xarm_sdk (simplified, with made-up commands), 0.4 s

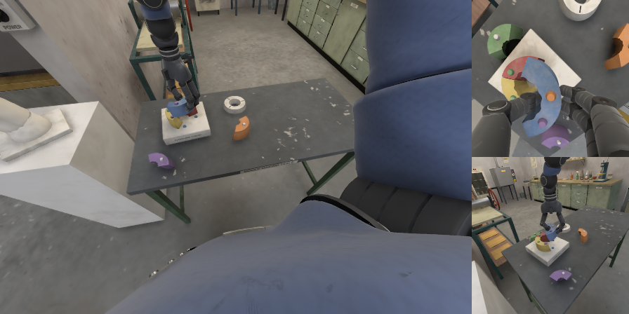R 709 -21 158, 0 1 -100, -81 -59 0, 25, tips 0 -23 175, 15 24 177, -15 24 177. Base. Camera 123 -28 577, 52 -19 -83, -34 -94 0
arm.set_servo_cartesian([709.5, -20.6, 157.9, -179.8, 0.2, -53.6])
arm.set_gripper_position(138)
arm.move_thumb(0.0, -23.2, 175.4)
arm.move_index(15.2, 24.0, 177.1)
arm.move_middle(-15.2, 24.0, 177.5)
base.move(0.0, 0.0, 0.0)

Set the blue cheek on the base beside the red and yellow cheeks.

arm.set_servo_cartesian([707.8, -25.2, 110.4, -177.5, 0.2, -53.9])
arm.set_gripper_position(55)
arm.move_thumb(0.0, 2.2, 164.3)
arm.move_index(15.2, 4.2, 170.2)
arm.move_middle(-15.2, 3.1, 169.5)
